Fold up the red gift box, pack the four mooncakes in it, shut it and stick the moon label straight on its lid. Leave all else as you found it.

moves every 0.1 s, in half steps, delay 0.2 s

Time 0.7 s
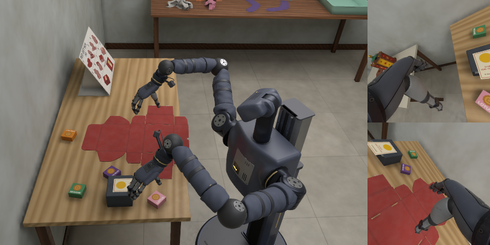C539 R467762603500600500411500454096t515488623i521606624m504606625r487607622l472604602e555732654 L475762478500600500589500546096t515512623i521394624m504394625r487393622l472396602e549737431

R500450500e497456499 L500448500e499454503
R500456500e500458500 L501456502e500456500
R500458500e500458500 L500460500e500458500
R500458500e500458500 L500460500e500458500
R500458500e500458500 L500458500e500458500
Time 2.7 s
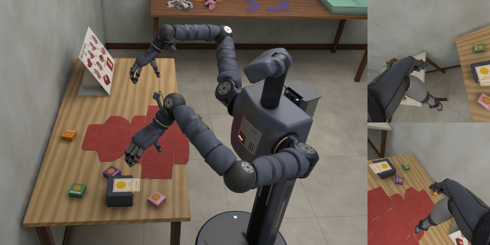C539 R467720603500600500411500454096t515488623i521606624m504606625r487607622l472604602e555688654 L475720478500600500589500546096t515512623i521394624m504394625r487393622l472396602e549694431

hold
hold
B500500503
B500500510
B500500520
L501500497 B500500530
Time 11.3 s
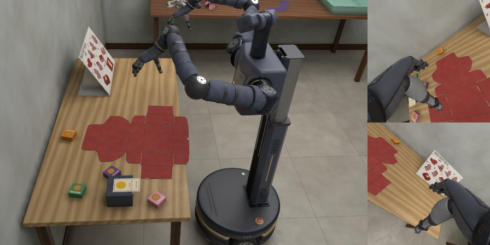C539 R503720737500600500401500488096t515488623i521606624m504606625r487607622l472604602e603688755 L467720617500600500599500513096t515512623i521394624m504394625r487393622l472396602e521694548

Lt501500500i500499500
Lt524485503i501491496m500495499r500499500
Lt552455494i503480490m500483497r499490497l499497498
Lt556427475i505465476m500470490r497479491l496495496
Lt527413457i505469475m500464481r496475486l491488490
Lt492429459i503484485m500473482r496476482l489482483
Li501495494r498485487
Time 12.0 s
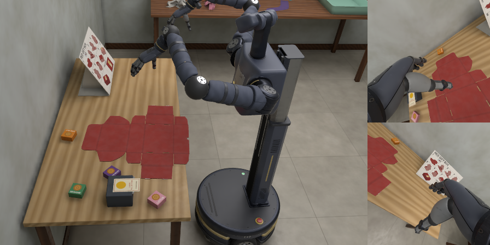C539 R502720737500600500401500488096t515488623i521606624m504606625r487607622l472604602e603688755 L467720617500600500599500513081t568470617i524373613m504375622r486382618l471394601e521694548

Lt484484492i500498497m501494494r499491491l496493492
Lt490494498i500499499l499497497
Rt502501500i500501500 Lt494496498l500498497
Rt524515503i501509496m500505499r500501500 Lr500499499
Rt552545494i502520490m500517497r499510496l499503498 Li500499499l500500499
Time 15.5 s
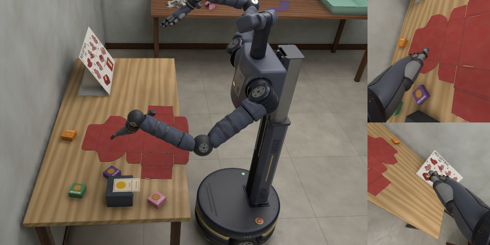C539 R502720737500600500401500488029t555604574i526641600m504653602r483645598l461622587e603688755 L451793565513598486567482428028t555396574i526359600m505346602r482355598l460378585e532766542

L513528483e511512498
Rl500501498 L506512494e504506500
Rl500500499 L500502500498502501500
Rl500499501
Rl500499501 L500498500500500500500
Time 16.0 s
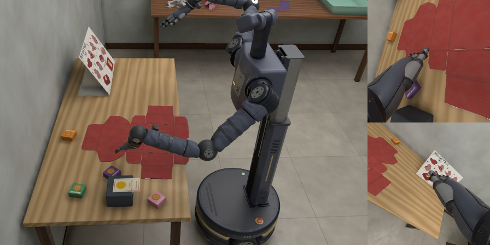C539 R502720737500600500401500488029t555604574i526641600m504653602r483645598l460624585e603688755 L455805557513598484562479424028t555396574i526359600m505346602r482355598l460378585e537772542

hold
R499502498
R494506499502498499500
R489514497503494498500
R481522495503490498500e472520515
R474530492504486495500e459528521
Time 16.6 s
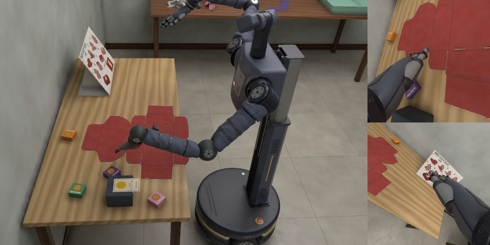C539 R502720737501600500401501487029t555604574i526641600m504653602r483645598l460623585e602688755 L455805557513598484562479424028t555396574i526359600m505346602r482355598l460378585e537772542

R469540491506484494500e451534523
R463548490507482496500e445538522
R459554483507478496500e438548522
R456562478509476495500e430556520
R454570475507476493500e425562516
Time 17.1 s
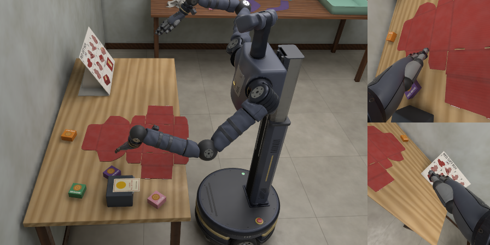C539 R495730735504600505404505474029t555604574i526641600m504653602r483645598l460623585e591696760 L455805557513598484562479424028t555396574i526359600m505346602r482355598l460378585e537772542

R452578471506476494500e425572511
R452584464507474496500e425582504
R455586457505474497500
R459590453504474495500
R463590448502476496500
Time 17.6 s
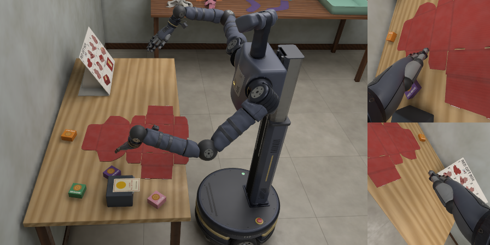C539 R482749728508599513413513453029t555604574i526641600m504653602r483645598l460623585e570714764 L455805557513598484562479424028t555396574i526359600m505346602r482355598l460378585e537772542

R468592445502478496500e443598472
R475590440502480496500e449604463
R481590439500480496500e458598458
R485584438500482496500e465588456
R492578437500484496500e472584451
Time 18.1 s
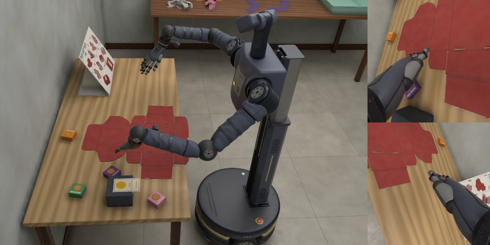C539 R473775714509598517426518436029t555604574i526641600m504653602r483645598l460623585e553741757 L455805557513598484562479424028t555396574i526359600m505346602r482355598l460378585e537772542

R496570441498486497500e481578451
R500562446498488497500e488570451
R504556450498490497500e490560454
R505546455498492497500e495548461
R506538464e498540466
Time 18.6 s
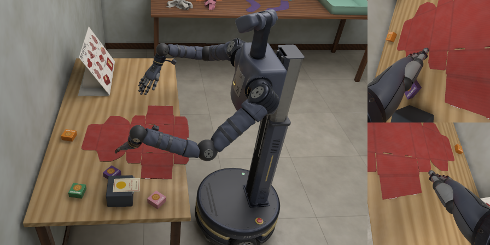C539 R471795698511598517437520425029t555604574i526641600m504653602r483645598l460623585e546763744 L455805557513598484562479424028t555396574i526359600m505346602r482355598l460378585e537772542

R505528474499496498500e499530472
R503518482e500518481
R501508490500498500500e499508491
hold
hold
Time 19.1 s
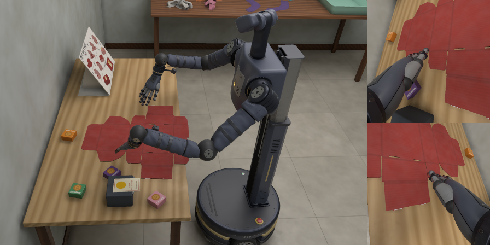C539 R472805689512598517441521422029t555604574i526641600m504653602r483645598l460623585e545773736 L455805557513598484562479424028t555396574i526359600m505346602r482355598l460378585e537772542

hold
hold
R502516499 L501516502
R503532501 L502532503
R504540500 L503540505
R504540500 L502540503
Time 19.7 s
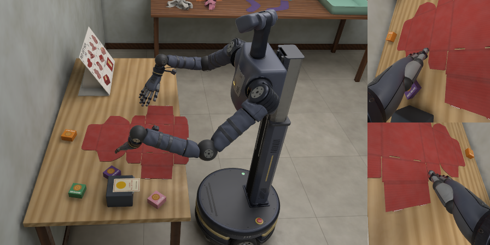C539 R472806688512598517441521422029t555604574i526641600m504653602r483645598l460623585e546774735 L455806557513598484562479424028t555396574i526359600m505346602r482355598l460378585e537772542

R503540501 L502540503
R503538501 L502538503
R503538501 L502538503
R503536501 L502536503
R503522501 L502522503i501498497
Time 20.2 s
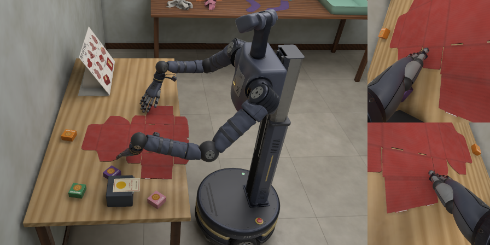C539 R473817688512598517442521422029t555604574i526642600m504653602r483645598l460623585e549777734 L456817558513598484562479424028t555396574i526359600m505346602r482355598l460378585e539775544

R503514501m500501500 L504518502i501498497m499502502
Ri501502498m501501500
Ri502501498m501499502 Li502498497m500503504
R502508499i502501498m501496505 L500510504i502498496
R508502490i502501498m501495506 L505506516i502498496m501504505
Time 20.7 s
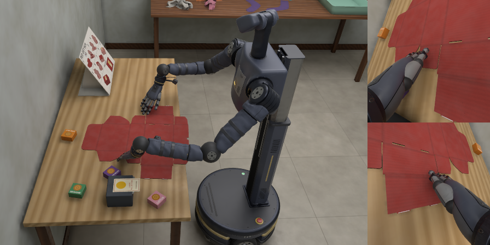C539 R474821688511598515441519421032t555604574i526643597m504657598r483645598l460623585e551778734 L456821559511598486563482424030t555396574i525358599m504345599r482355598l460378585e541777544

R517496482504500495500 L513500525494504494500i502498496
R529498487504498495500m502495506 L533500515494508494500i502498495
R539500495502494496500i501502496m502495506 L551502499497512495500
R544502499502492496500i501501496 L563504487497514495500i500499497m503504505
R543502501503490498500i500500499 L563504484498514497500i499500501
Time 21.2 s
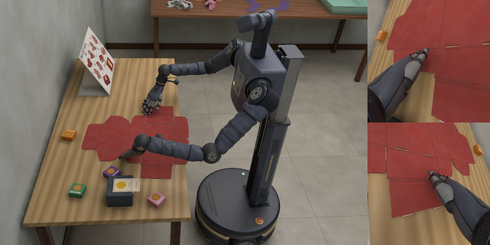C539 R477820686511598516441519422030t555604574i527643598m503655600r483645598l460623585e553778735 L459820562511598485561481423030t555396574i527356597m503345600r482355598l460378585e543779544

R544504503503490498500i499500499m503496505 L562504485498514497500i499502504
R543504504502492496500 L562504485498514497500i499501502m503505506
R544504503502492496500m503497504 L562504485498516497500m503506506
R540500504502492496500 L559502485497514495500
R520490509502494496500m502495505 L535494476497508495500m503505505
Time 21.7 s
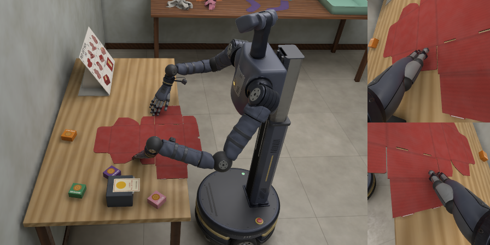C539 R487820686510598516446519418030t555604574i527643596m504654601r483645598l460623585e560776740 L475820559509598483551481416030t555396574i527357597m503345600r482355598l460378585e556785537

R494474518m502495505 L509480469m503505505
R486450516m501498502 L494452475498502497500m502504504
R490436511m499502498e482484509 L495432484m500499499
R499454506i500500501m498503496 L499450494m498497497
L502482499m498496496
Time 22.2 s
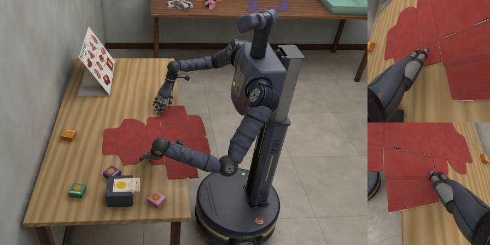C539 R491814689511598518450520416028t555604574i527644596m506650606r483645598l460623585e561772744 L481815553509598482545480413027t555396574i526356597m507351606r482355598l460378585e560785532

hold
hold
hold
Ri500500499
R493502493497494502500 L524504509508500505500
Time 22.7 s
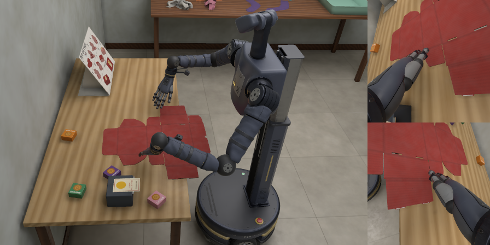C539 R490809690511598518450521416030t555604574i527644597m504653602r483645598l460623585e560771745 L481809552510598481545479413029t555396574i526356597m505347602r482355598l460378585e558783531

R480508482491484501500 L565516521521502511500e578540501
R473514475487476501500 L594524531530502514500e615552504
R473516475487474501500 L604526535531502516500e628548510
R473516475487476501500i500500501 L605526536530502514500e633538517
R470514474486476504500 L603528537532502513500e635528527
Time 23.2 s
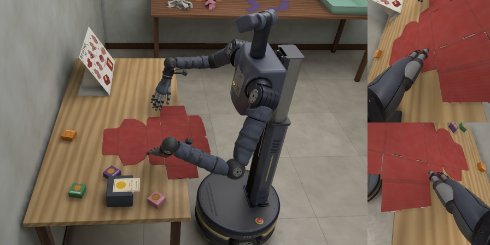C539 R487810686509599513459516410030t555604574i527644596m504653602r483645598l460623585e556773742 L493812557503600494545494411029t555396574i526356596m505347602r482355598l460378585e572790531

R470516474486474504500 L603530537533504515500e635518536
R470516474487474501500 L602530536533504515500e633508544
R470516474487476501500i500500499 L601530538532502513500e627498553
R468516475487476501500 L597532543529500513500e620490560
R471516476487476501500i500500499 L594536550526498512500e610482568
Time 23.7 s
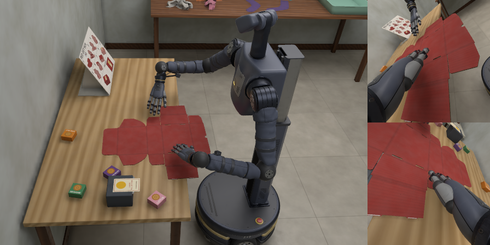C539 R479815679505600502482503402030t555604574i527644597m504653602r483645598l460623585e548777734 L520819568488596524541527413029t555396574i526356596m505347602r482355598l460378585e609796539

R470516474485476502500 L590538555523496511500e599476573
R470516474485474502500 L588540558522496510500e593464555
R468516475488474503500 L588540558522496510500e584454533
R467516473488476503500 L587540557523496511500e575448515
R469516472487476501500 L588540558523496511500e561450504
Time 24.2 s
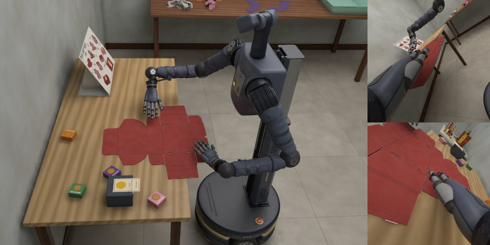C539 R470819671505599489505489401030t555604574i527643596m504653602r483645598l460623585e537778723 L545828582476585546538552424029t555396574i526356596m505347602r482355598l460378585e639791556

R470516474487476501500 L581546558522496512500e543464504
R471518476488476503500 L564558557522496512500e516486511
R478522480491482501500 L541570555521496511500e487512506
R489528490496492500500 L515580554519496512500e459534495
R498534497 L478568551514496508500e442546486
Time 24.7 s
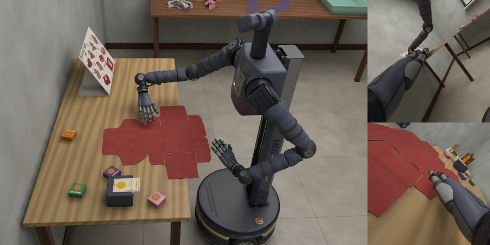C539 R462824664507597478528477407030t555604574i527643596m504653602r483645598l460623585e524774709 L567840599465571562535571439029t555396574i526356596m505347602r482355598l460378585e653780560

R502534499 L435536547e437548494
R502534499499500498500 L406510546e437544504
R500536500497500499500 L398502549e430542497
R499530498i500499501m500499502r499500500 L422500537e442530494
R502522499i500499502m500499502r500498502 L462502514e472514496
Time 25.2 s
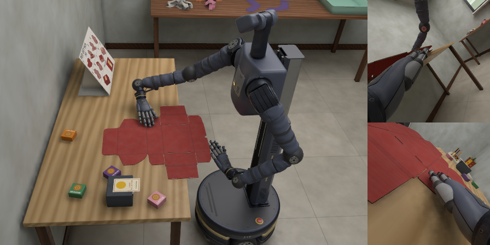C539 R461832662508597476531474409031t555604574i527644596m504655600r483646597l460623585e520772703 L557853613460562568532579447029t555396574i526356596m505347602r482355598l460378585e638791560

R502516499i500498503m500497504r500496504
Rm500495506r499495505
Ri500496505m500495507r499496505 L502498499501500502500
Ri500496506m500494507r499497504
Rm500493508
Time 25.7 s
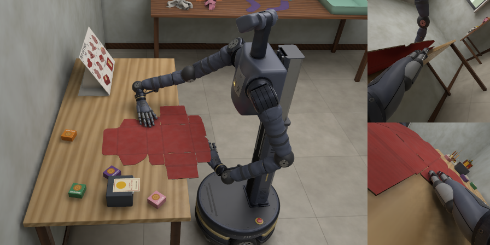C539 R461834662508595472531470410034t555604574i527647592m504658596r482648593l460623585e518772701 L546853618460562568532579447029t555396574i526356596m505347602r482355598l460378585e631795559

Ri500494507m500491511r500495506 L492478498
Ri500495506m500490511r500494507 L481440495497500499500
Ri500495506m500491510 L474412492496500498500
Ri500494507m500490511r500494507 L471402492495500496500e513480449
Rm500491510 L462404495496500498500e496488444
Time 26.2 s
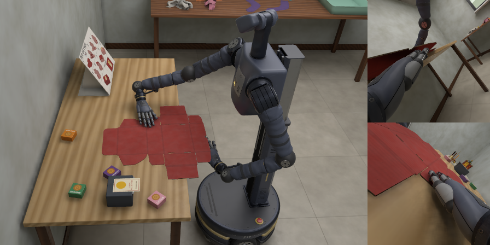C539 R461834662509595471532470410033t555604574i527646594m504657598r482647595l460623585e518771701 L545847617459562567532579447029t555396574i526356596m505347602r482355598l460378585e632794557

Ri500494507m500491511r499494507 L448412499496500498500m499499499
R500520504m500490511 L434420501495500496500
Ri500492508m500489512 L426426501494500494500r498498497
L418434501492500495500l500501501
Rm500490511 L410444499491498494500r498498497
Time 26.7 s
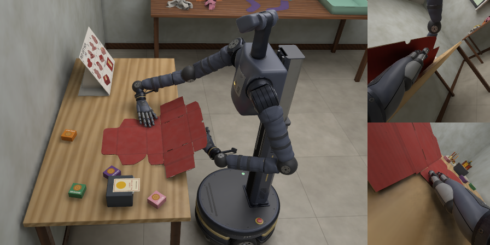C539 R461833661509595470532469410032t555604574i527645595m504656600r482645598l460623585e518772701 L533823616462567564534575442029t555396574i526356596m505346602r484357599l460378585e628792542

Ri500492508m500489511 L405458498490498492500r499499499l499500501
L400470498490500492500
Ri500492508 L396484496489500493500r501500501l498499499
Ri500492508m501489511r500496504 L396498492488500491500r501501501
L419506491490500492500l497499498
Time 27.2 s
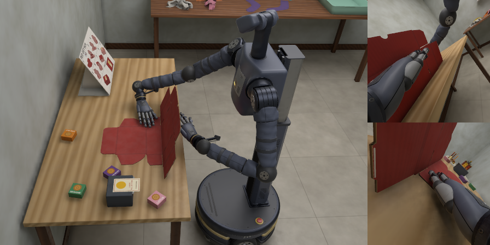C539 R461833661508595470532469410030t555604574i527643596m504654601r482644598l460623585e518772701 L510809616465574558537567436029t555396574i526356596m504346602r482354596l462378587e602795533

Ri500492509 L459504495
R500522504m500488512 L510502501503498501500
Ri500492508 L557500505507498503500
Rr499496504 L584502507509500504500e587500493
Ri499492508 L590508508510500505500
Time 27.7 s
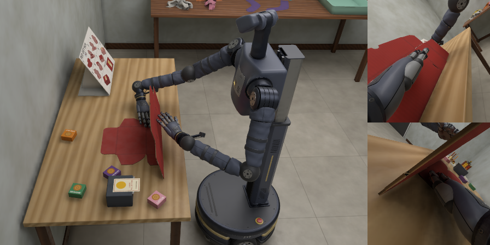C539 R461833661509595470532469410030t555604574i527644597m505654601r483644598l460623585e518772701 L496809614468578553540562433029t555396574i526356596m504346602r483356597l460377585e587795535

Rm500488512r499497503 L589520506511500507500
L585532504510500505500
L578542501510500505500
Rm500487512 L575550500510500505500l501500500
Ri499493508 L571560501508502505500
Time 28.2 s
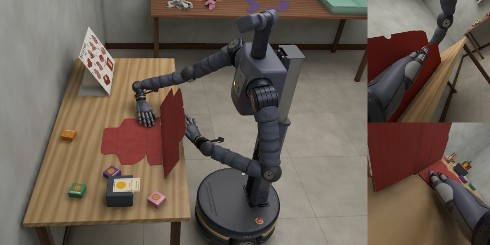C539 R461833661509595470532469410030t555604574i527643597m504654601r482644598l460623585e518771700 L520812616463571560536571439029t555396574i526356596m504346602r483355597l459377585e612793534

L564568500507502503500
R501504506514504500500 L550566502
R509472506517508501500i500494507m501487513r500498502 L533558503503500501500
R519446505518510503500i500494506m501488512 L521550503
R538436497517512504500i500498501m501493507r500502498 L520548502501500502500
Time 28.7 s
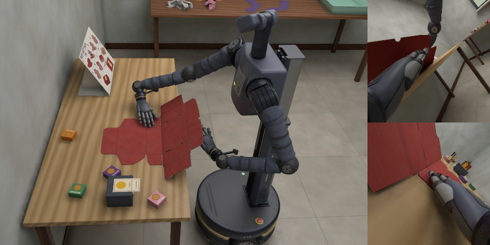C539 R461832661509595471531470410029t555604574i527642599m504652603r482643599l460623585e519772702 L538828616461565565533576445029t555396574i526356596m504346602r483355597l460377585e632791545

R556436491514516503500i500505494m500503497r500503497 L523548500501500502500
R574456482511516503500i500506494m499511490 L524550497503498501500
R584480476507516500500i500505494m499511490 L524554492503494501500
R589498473506518499500m500506493 L524556490501494502500
R589506473504518500500m500503496 L525552487501494502500
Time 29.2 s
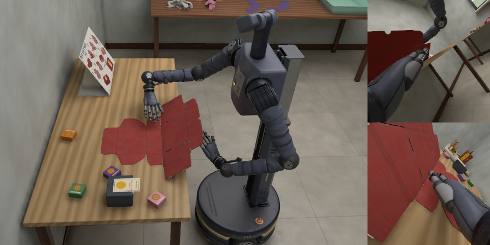C539 R473818660503598483520482404026t555604574i527641599m505647609r482644598l460623585e535780718 L544841616459562567533578447029t555396574i526356596m504346602r483355597l460377585e635792553

R577518473499512498500 L520538457500488500500
R558528476492506495500m500503497 L517520421499480498500e522484494
R543532478490504492500 L514512402499476498500e527480486
R535532481491504494500m500502497 L513512400500476500500e521484489
R521532489495502496500 L513512403500476500500e517488494
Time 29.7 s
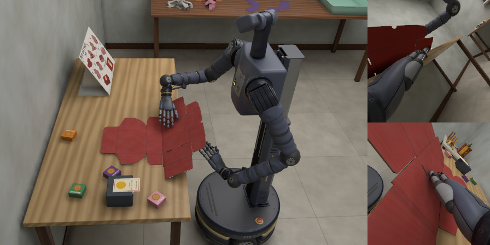C539 R494821653503599484507483402029t555604574i527643597m504653604r482645598l460623585e554786725 L550852606452561562538579451029t555396574i526356596m504346602r483355597l460377585e638791557

R507532496m500499500 L509508408498476501500e514490496
R499532503m500499501 L499504423490476504500
R498530508 L486498440484474508500
R497528511 L479494452480474510500
R498530513 L479494454479474508500
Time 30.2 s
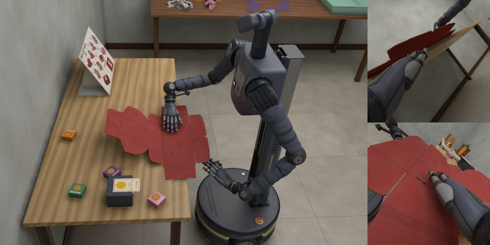C539 R499830651506598479505479402030t555604574i526643596m504653602r482645598l460623585e559789723 L552854580438562548547578459029t555396574i526356596m504346602r483355597l460377585e643788556

R499526510r500497504 L485498469487482506500
R501520509i500499502m499496506r500496505 L494500490495494503500
Rm499493509
Ri500497504m499492510
Ri500495506m499490512r500494507
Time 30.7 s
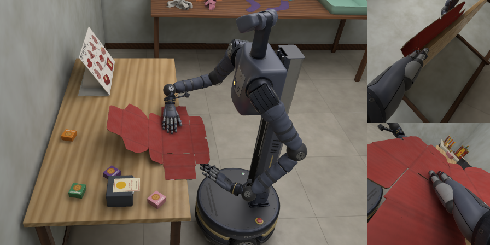C539 R498833652505597476505476403035t555604574i527647592m505659594r482650591l460623584e560790723 L547854570427563528549576458029t555396574i526356596m504346602r483355597l460377585e645787562

Ri500495507m499490512r500494508l500499502
Ri500495507m499490512r500493508
Ri500494508m499489512r500492509 L497500502
Ri500494507m499488513r500491510l500498502
R501518509l501497503
